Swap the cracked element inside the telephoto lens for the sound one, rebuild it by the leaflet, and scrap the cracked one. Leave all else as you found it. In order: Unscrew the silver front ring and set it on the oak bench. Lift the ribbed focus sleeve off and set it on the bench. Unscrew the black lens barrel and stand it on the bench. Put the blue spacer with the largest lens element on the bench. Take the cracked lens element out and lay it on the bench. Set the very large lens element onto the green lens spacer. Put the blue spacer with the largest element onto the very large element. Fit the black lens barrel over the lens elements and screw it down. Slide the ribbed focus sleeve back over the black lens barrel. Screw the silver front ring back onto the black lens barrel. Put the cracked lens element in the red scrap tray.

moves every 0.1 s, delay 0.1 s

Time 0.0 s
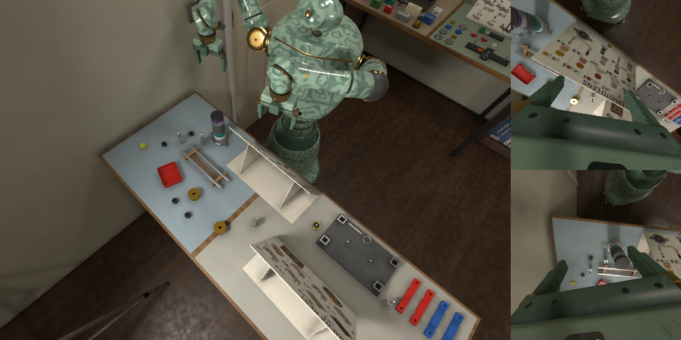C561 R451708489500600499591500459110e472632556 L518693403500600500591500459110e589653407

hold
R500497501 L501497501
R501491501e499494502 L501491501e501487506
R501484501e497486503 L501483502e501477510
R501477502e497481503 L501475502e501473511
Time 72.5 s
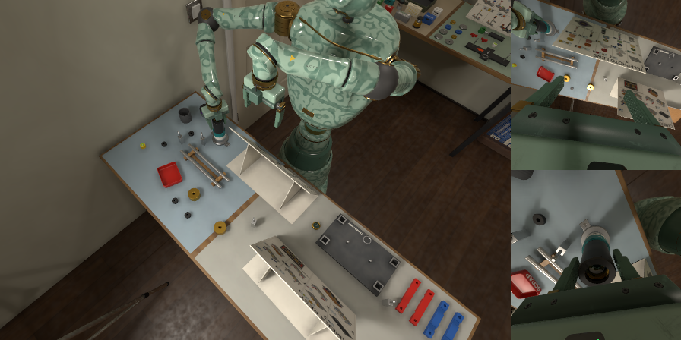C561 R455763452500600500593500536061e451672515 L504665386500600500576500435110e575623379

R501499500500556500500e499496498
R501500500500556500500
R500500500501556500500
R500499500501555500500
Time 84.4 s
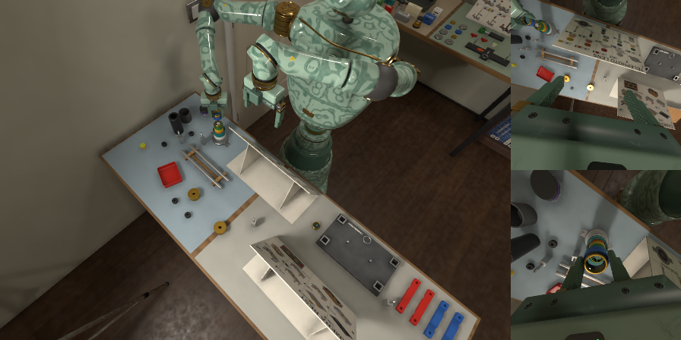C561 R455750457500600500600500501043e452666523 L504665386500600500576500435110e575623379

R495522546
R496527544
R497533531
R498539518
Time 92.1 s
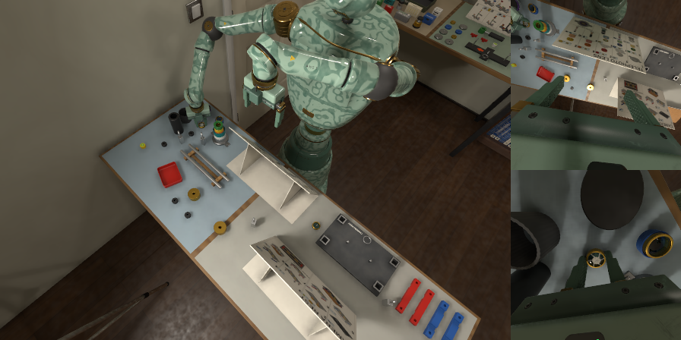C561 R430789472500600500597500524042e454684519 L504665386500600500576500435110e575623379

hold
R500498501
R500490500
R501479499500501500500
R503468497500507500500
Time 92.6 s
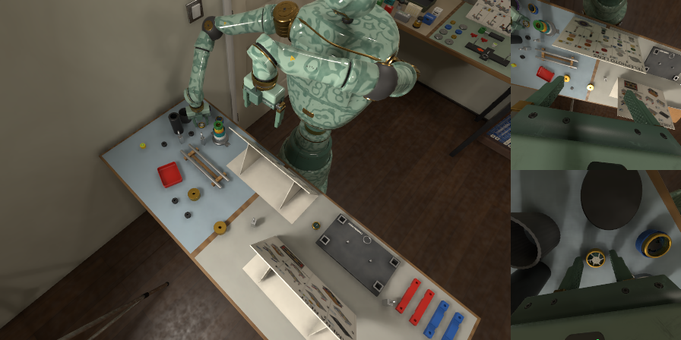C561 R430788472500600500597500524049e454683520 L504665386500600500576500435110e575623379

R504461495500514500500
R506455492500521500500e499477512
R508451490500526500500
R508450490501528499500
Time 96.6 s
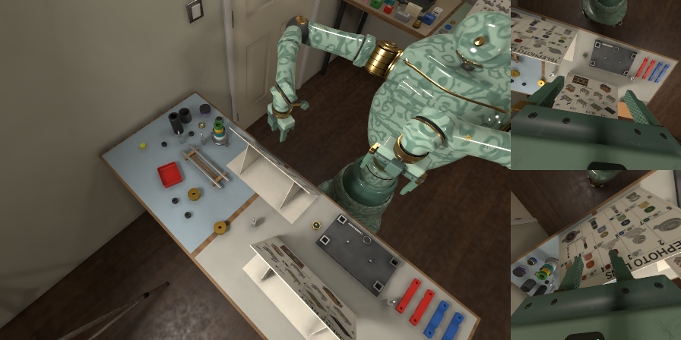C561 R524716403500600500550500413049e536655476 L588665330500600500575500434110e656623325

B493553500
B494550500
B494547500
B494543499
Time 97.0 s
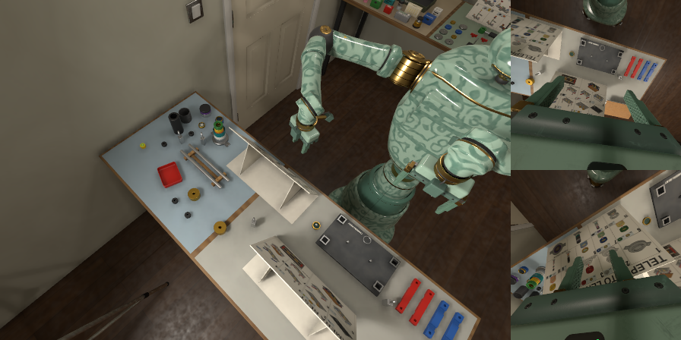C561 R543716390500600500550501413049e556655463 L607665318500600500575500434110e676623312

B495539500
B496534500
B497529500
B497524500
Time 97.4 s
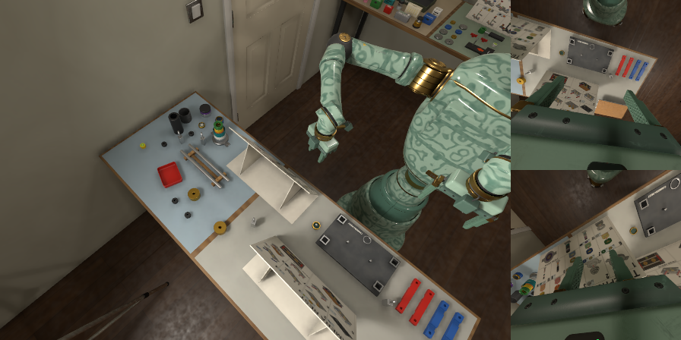C561 R556716381500600501549501413049e570655453 L621665309500600500575500434110e690623302

B498518500
B498513500
B499507500
hold
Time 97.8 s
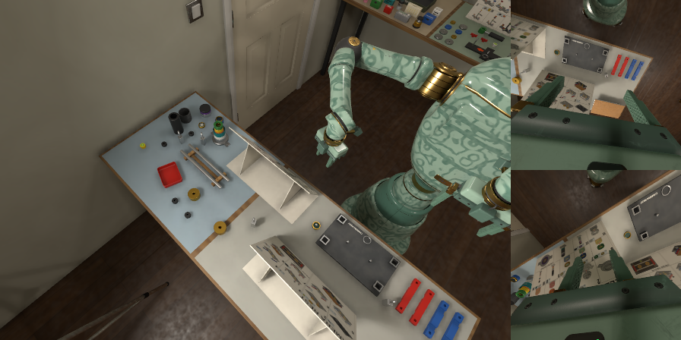C561 R562716377500600501549501413049e577655449 L627665305500600500575500434110e697623297

hold
R500507495500506500507
R502514487500513500500
R503524478500520500500
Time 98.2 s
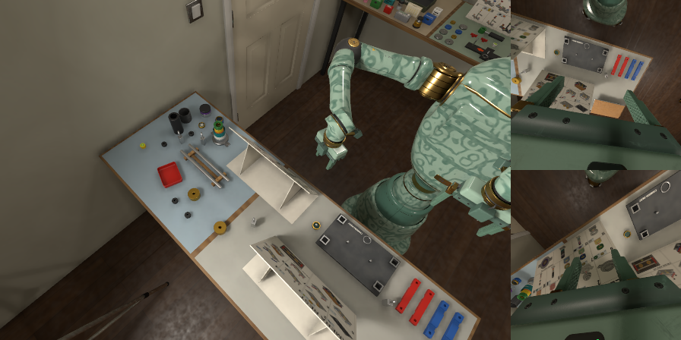C561 R562718375500600500544500410056e577655447 L627665305500600500575500434110e697623297

R503531471500527500500
R503536468500531500500
R503537467500532501500
R503537467500532501500
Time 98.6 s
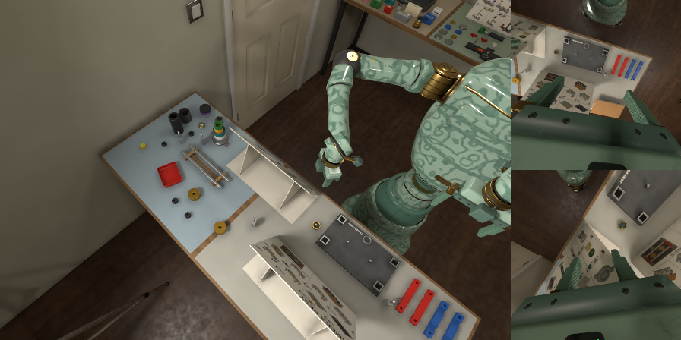C561 R563732363501600501505501400056e575656434 L627665305500600500575500434110e697623297

R503537467500532501500
R503537467500532501500
R502537467500532501500
R502537469499532501500
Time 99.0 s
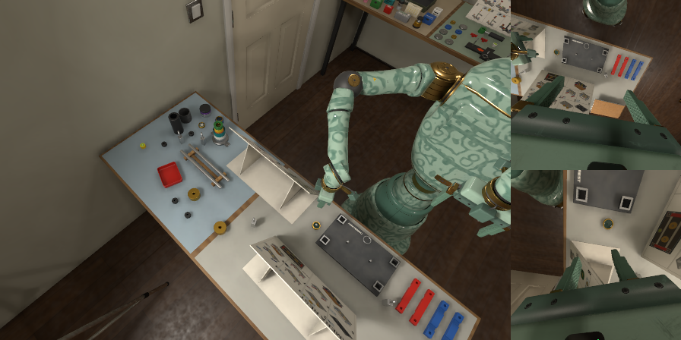C561 R565748348500600501459501409056e574662416 L627665305500600500575500434110e697623297

R502538474499530501500
R501539482499519501500e510522471
R501539489
R500540495
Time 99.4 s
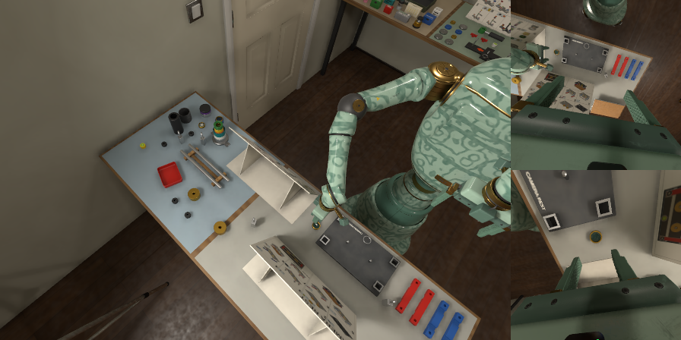C561 R566765338500600501430501428056e578671401 L627665305500600500575500434110e697623297

R499539499
R499532500
R500524500
R500512500
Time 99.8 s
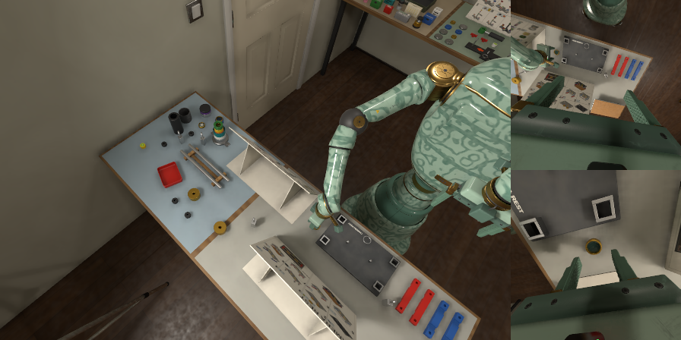C561 R566780337500600500430500428056e582682395 L627665305500600500575500434110e697623297

R500504501
R500500501
hold
hold
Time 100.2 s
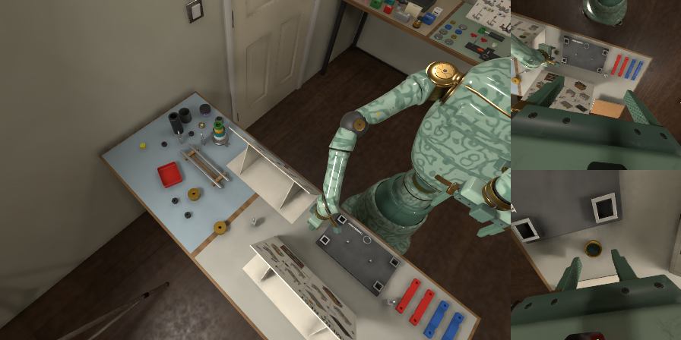C561 R566783338500600500430500428056e583685394 L627665305500600500575500434110e697623297

hold
hold
R501499500
R501499499
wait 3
R503506499
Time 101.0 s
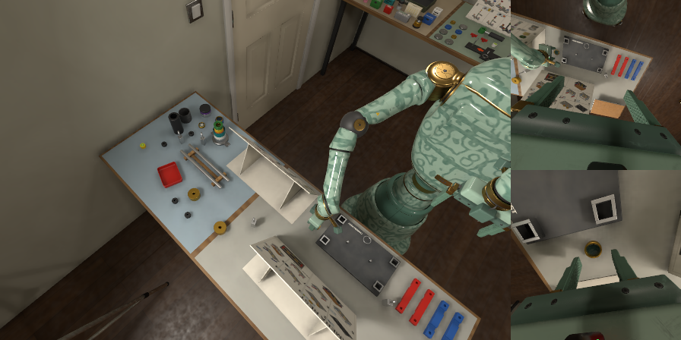C561 R566782337500600500430500428056e583685394 L627665305500600500575500434110e697623297

R505512498
R504515499
R502513500
R501509501
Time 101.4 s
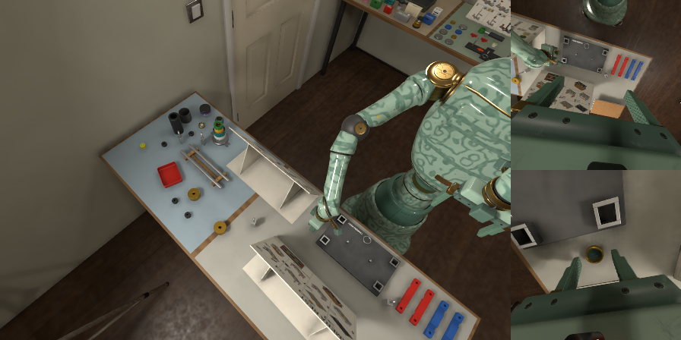C561 R567787336500600500430500428056e585688393 L627665305500600500575500434110e697623297

hold
hold
R501499499500500500494
R500499500
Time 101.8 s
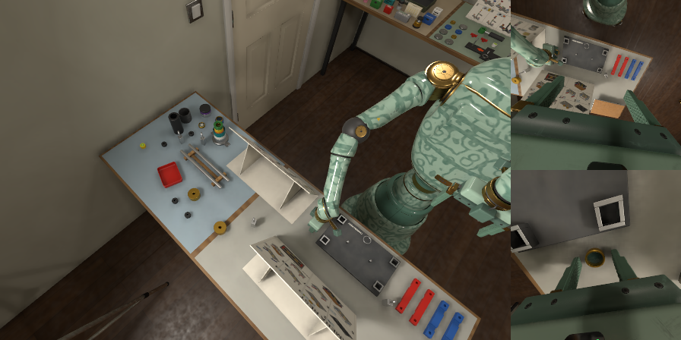C561 R567789337500600500430500428056e586690392 L627665305500600500575500434110e697623297

hold
R500499500500500500494
hold
R501500500500500500494
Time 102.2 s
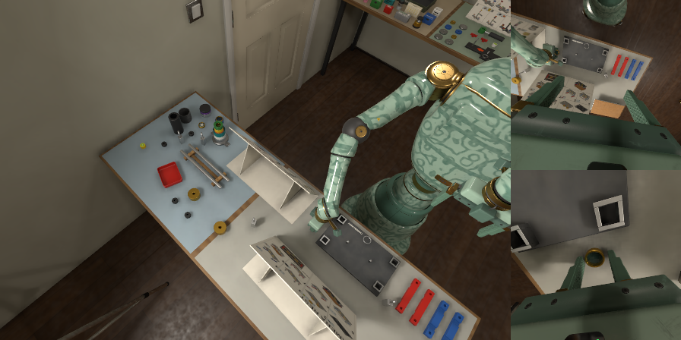C561 R567789337500600500430500428044e586690392 L627665305500600500575500434110e697623297

hold
R500500501500500500494
R500499500
R500499500500500500494
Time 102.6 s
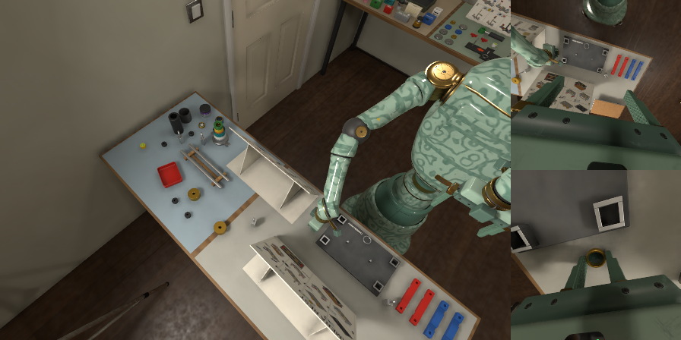C561 R567789337500600500430500428034e586690392 L627665305500600500575500434110e697623297

hold
hold
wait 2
R501489501
R501477501
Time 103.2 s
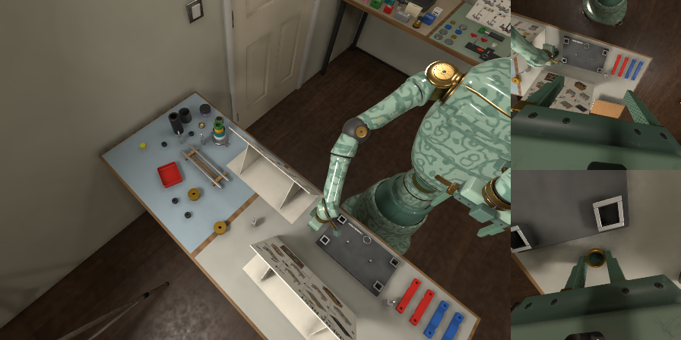C561 R567789337500600500430500428034e587690392 L627665305500600500575500434110e697623297

R502466503e486470510
R505459506500497500500
R508455511500484500500
R510453516500471499500
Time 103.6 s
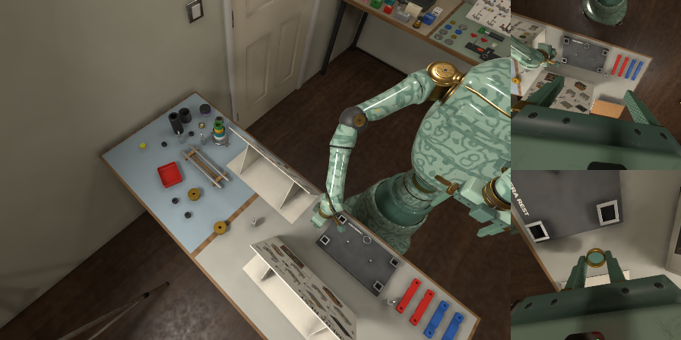C561 R568776338499600499432499427034e581679397 L627665305500600500575500434110e697623297

R512451518501468499500
R512449518501469499500
R512449519500469499500
R513449519500469499500
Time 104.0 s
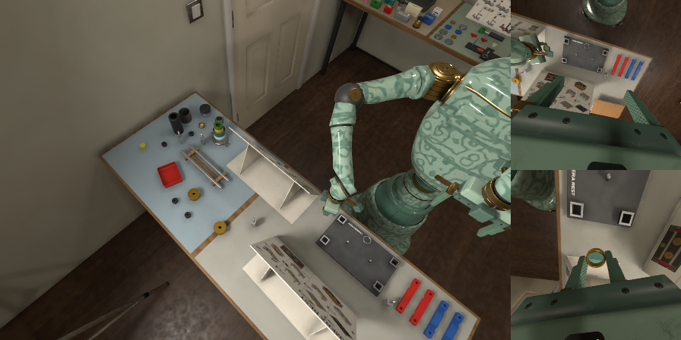C561 R572755345499600499469499405034e575665410 L627665305500600500575500434110e697623297

R513450519501469499500
R512450519501469499500e500475525
R512450518500470499500
R512452517500471500500
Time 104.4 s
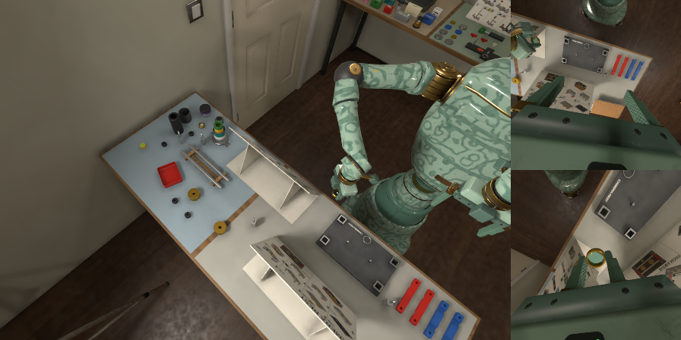C561 R577734353500600499514499401034e574655423 L627665305500600500575500434110e697623297

R509462515501476500500
R506473511501483500500
R503485505501491499500
hold
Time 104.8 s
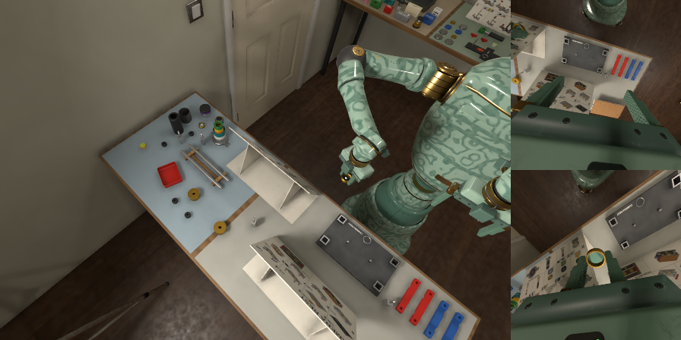C561 R581717359499600500547500412034e575649431 L627665305500600500575500434110e698623297

hold
R501500500
hold
hold
hold
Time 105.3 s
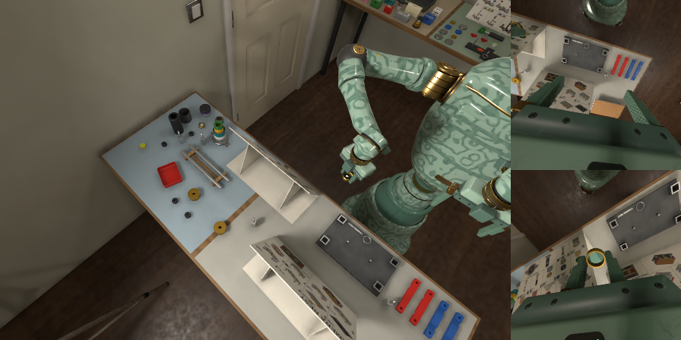C561 R581716359500600500549500413034e575649431 L627665305500600500575500434110e698623297

B500496500
B501490500
B502485500
B503480500
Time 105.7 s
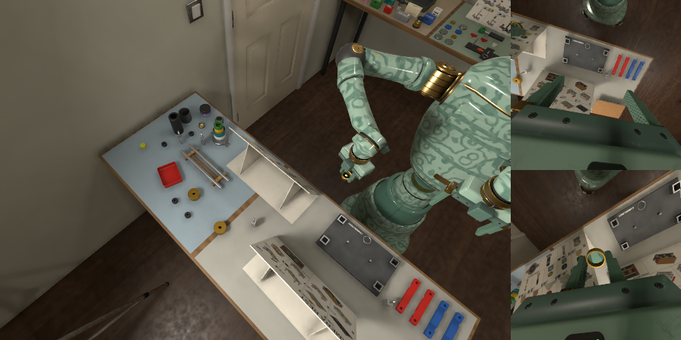C561 R580716361500600501549500413034e574649432 L625665306500600500575500434110e696623298

B503475500
B504471500
B504467500
B505462500
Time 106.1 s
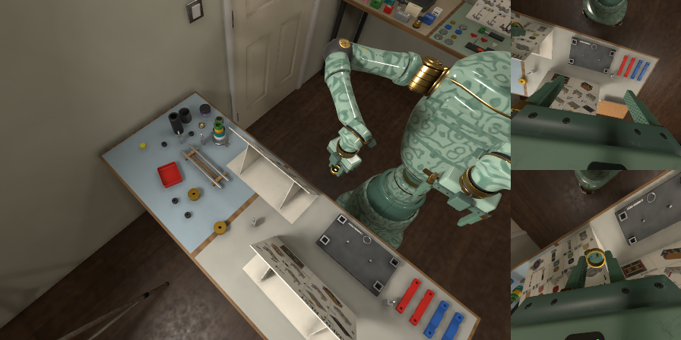C561 R570716367500600500549500413034e565649438 L615665312500600500575500434110e687623304

B505458500
B506455500
B506452500
B506449500
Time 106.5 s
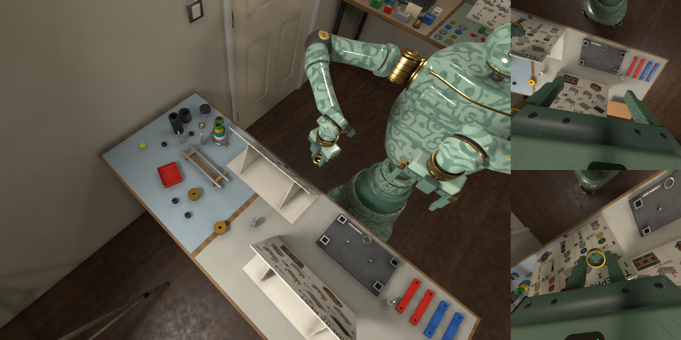C561 R554716378500600500549500413034e550649448 L600665323500600500575500434110e672623314

B506447500
B507445500
B507443500
B507441500
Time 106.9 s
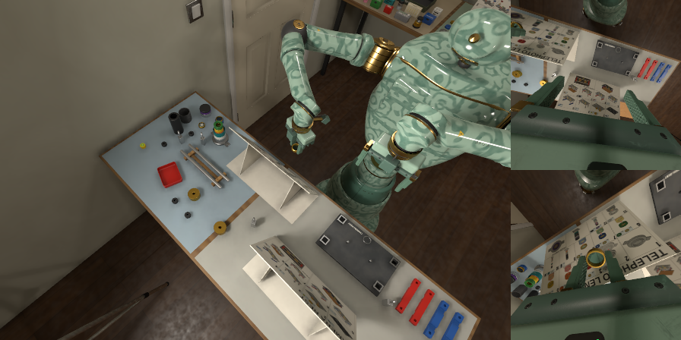C561 R535716391500600500549500413034e531649461 L580665336500600500575500434110e653623327

B507441500
B508441500
B508441500
B507441500
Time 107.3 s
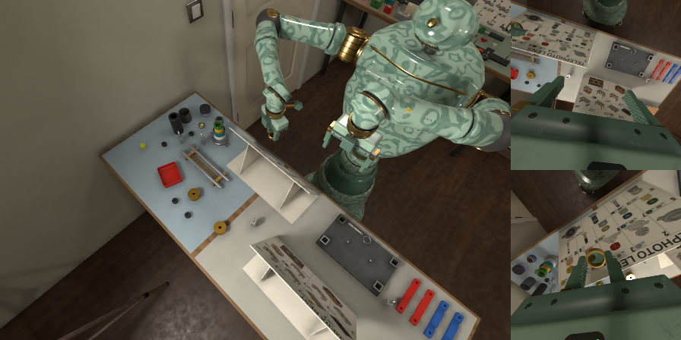C561 R513716405500600500549500413034e510649475 L559665351500600500575500434110e632623341

B507443500
B507445500
B507446500
B506448500
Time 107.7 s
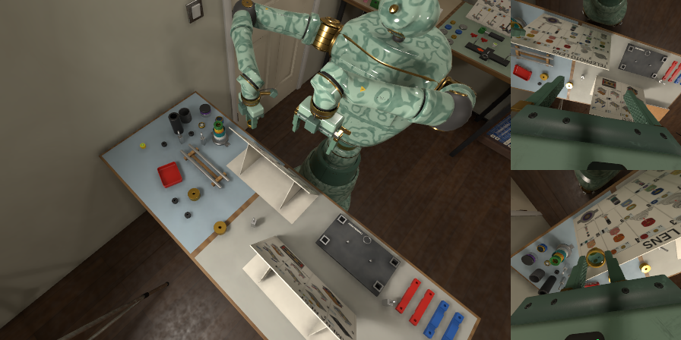C561 R493716419500600500549500413034e489649489 L538665365500600500575500434110e611623355

B506451500
B506455500
B505458500
B504462500
